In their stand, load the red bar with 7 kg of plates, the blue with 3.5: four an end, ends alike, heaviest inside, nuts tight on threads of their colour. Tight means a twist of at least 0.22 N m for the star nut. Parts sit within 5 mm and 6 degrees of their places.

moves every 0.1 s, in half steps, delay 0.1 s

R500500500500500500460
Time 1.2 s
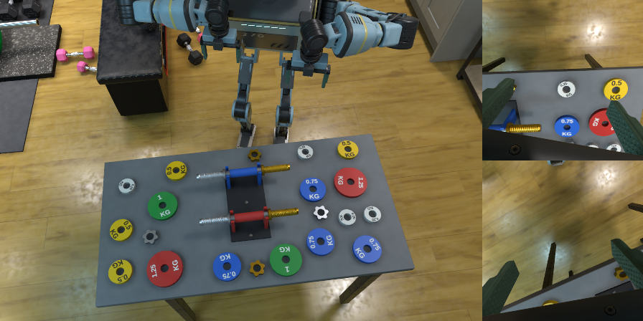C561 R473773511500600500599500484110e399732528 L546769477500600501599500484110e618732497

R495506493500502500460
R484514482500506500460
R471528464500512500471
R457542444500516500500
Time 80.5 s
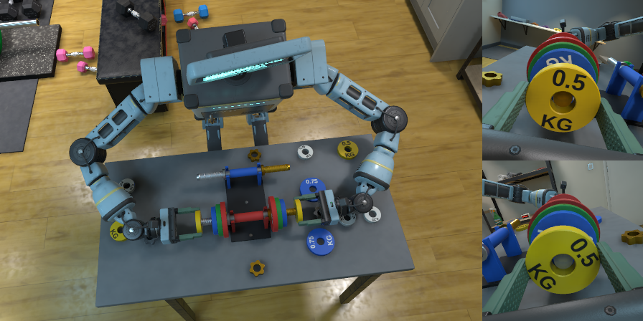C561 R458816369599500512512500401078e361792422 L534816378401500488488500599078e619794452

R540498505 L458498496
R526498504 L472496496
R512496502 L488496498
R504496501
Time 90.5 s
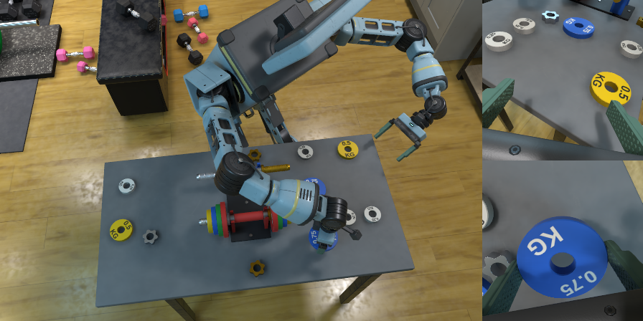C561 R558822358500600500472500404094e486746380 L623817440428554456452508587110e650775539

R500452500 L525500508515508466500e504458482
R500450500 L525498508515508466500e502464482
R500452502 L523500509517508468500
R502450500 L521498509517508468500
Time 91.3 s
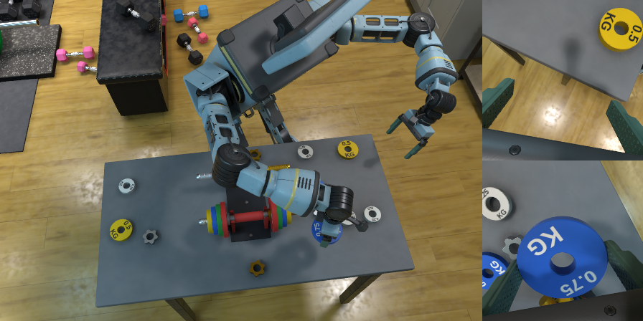C561 R558804358500600500472500404094e485739381 L632817443460589479466507594110e651763532

R500456500 L495500505515508468500
R500462502 L486502502515508468500e495468465
R500470502e505486505 L480504501517508468500
R500476500e503484506 L480506501516506470500
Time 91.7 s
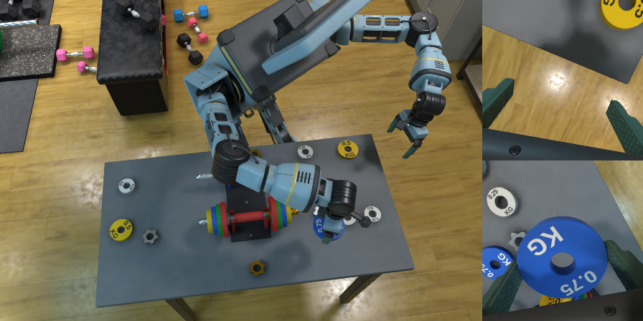C561 R558795358500600500473500404094e485736383 L631817444485599493474503597110e649755523

R502480500 L486510500509506477500
R500486500 L492516501506504487500
L496510501503502494500
L498504502500500498500
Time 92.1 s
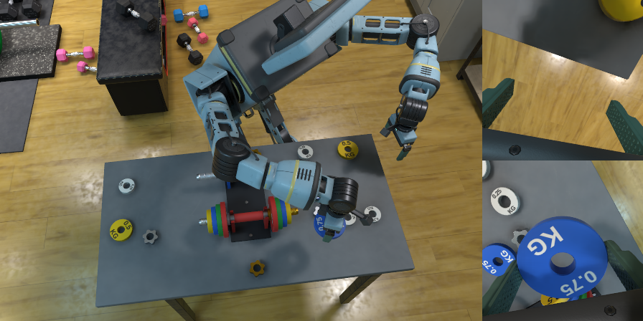C561 R558792358500600500473500404094e485734383 L628819444499600500478500598110e648753518

hold
hold
B500500499
B497498492
B493495480
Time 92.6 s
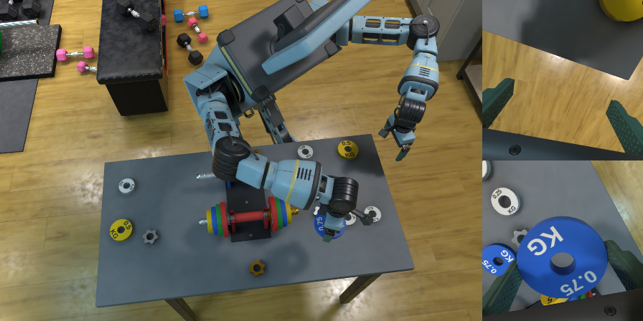C561 R558792358500600500472500404094e485734384 L628820444500600500478500598110e648753518

B487492466
B482490453
B479488442
B476486435
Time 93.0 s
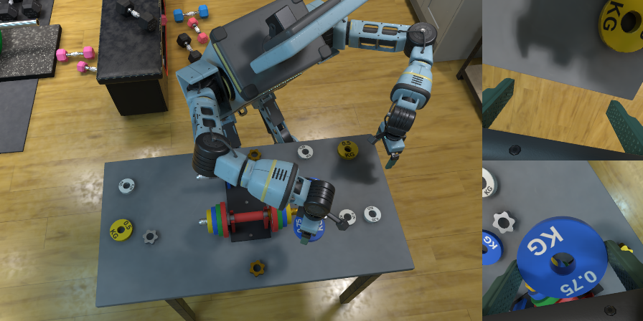C561 R532792356500600500461500408094e459734391 L612820433500600500490500599110e639753501

R500494502 B474485430
B473485428
B473486428
B475486433
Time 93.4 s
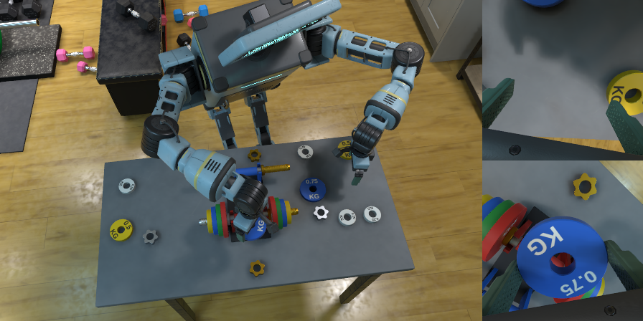C561 R492792358500600500445500417094e430734405 L585820419500600500508500600110e626753483

B478487440
B481489449
B485492460
B491495474
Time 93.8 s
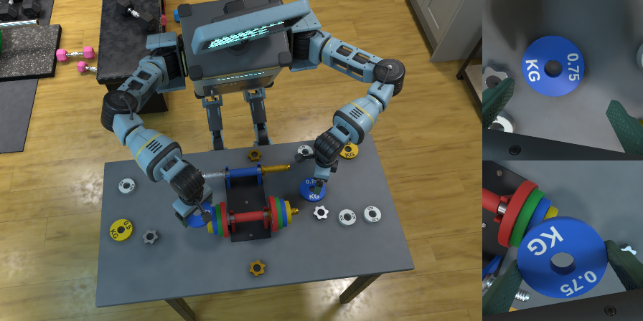C561 R453792369501600500430500429094e401734426 L555820411500600500527500596110e608753466

B496498489
hold
hold
hold
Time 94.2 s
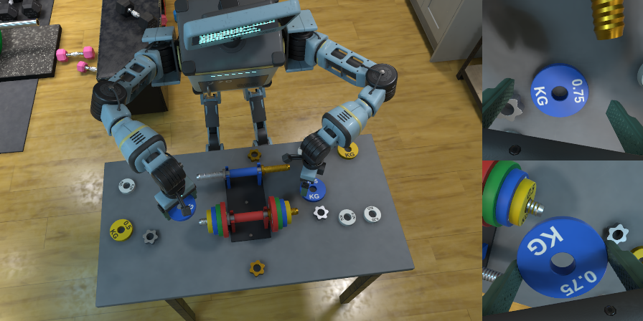C561 R444792373500600500427500432094e395734432 L548820410500600500531500595110e604753463

hold
L506510499
L517526496
L525544495
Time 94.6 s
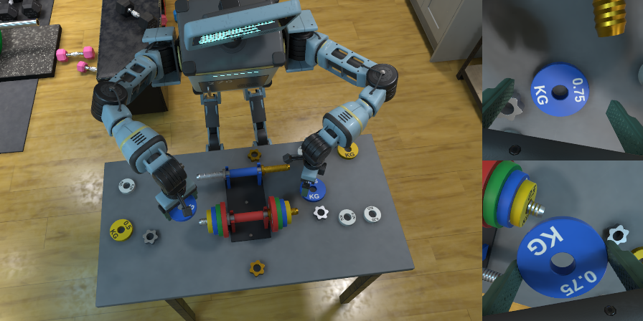C561 R444792373500600500427500432094e395734432 L549821410500600500531500595110e604754463

L527556496
L519552497500502500500
L508544497
L502536500
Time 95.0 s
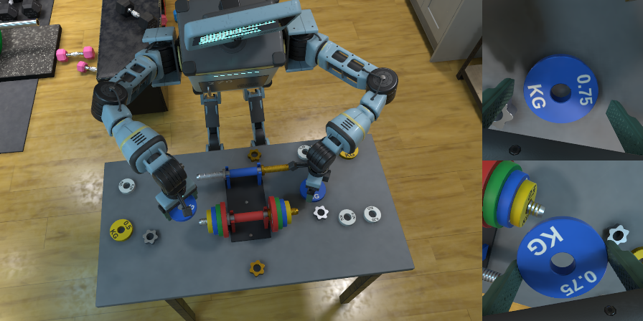C561 R444792373500600500427500432094e395734432 L554831409500600500532500595110e605759463

L502528502
L500514500
L500504500
hold
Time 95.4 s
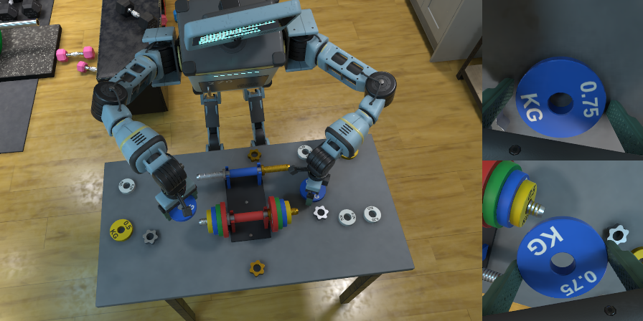C561 R444792373500600500427500432094e395734432 L554838408500600500532500595110e605762463

L500498502500500500460
L500498500500500500460
L500498500500500500460
L500500502500500500460
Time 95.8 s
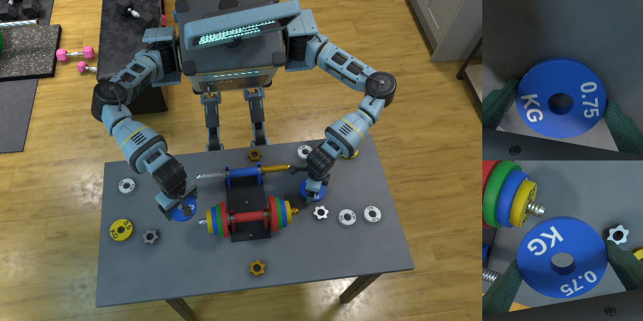C561 R444792373500600500427500432094e395734432 L554837408500600500532500595094e605762463

L500500502500500500490
L500500502500500500490
L500500502500500500490
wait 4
R501500506497496494500 L500484502
R503506510494494485500 L500470502502498502500
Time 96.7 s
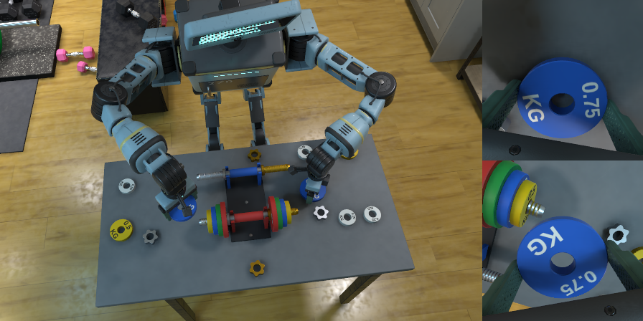C561 R444792373502600499428501431094e393734433 L554837409500600500532500595094e605762463

R500510514494492483500 L494460503500496514500e514484516
R500510516493490481500 L489460509501494524500
R503514519491488475500 L488468513504494531500
R505516521490486468500 L486476512504494533500
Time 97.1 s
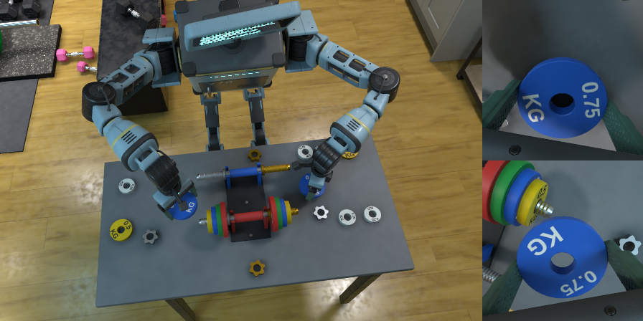C561 R444795376515599494432506427094e386737435 L552831410487599501529503596094e608760466

R503522525490484468500 L486484512503492535500
R501520524488484468500 L486482512503492535500
R501518524488484468500 L488482513504492533500
R502516527489484466500e445538533 L486484512504492533500
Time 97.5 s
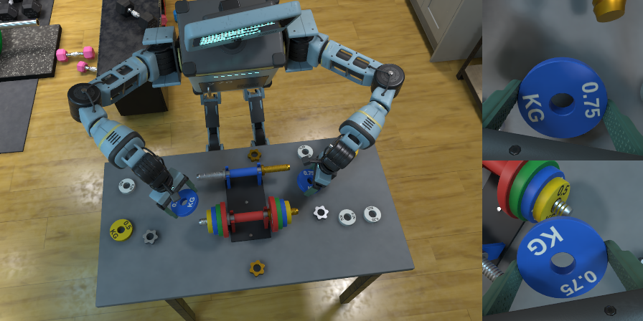C561 R445801380539591490444515418094e371745440 L549827412462592503522507597094e613764473

R502518527489486466500 L486484512503494535500
R500516526488486468500 L488484511503494535500
R500516528490484468500 L490486513504492533500
R500514528489484466500 L488482513504492533500
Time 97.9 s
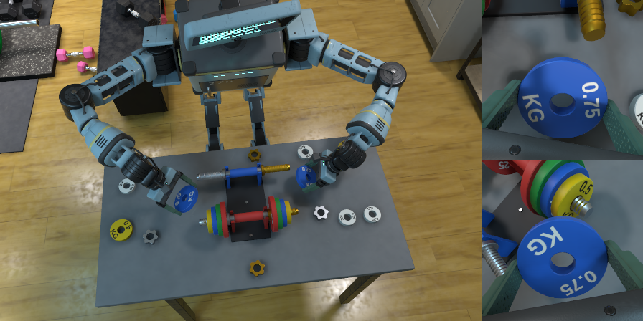C561 R445805386562578488459519411094e360754448 L546825414439579502515508599094e617768479

R500514528489484466500 L488482513503494535500
R498514528488484468500 L488484511503492535500
R500512530488486468500 L488484511504492533500
R500510532489486466500 L490482511504492533500
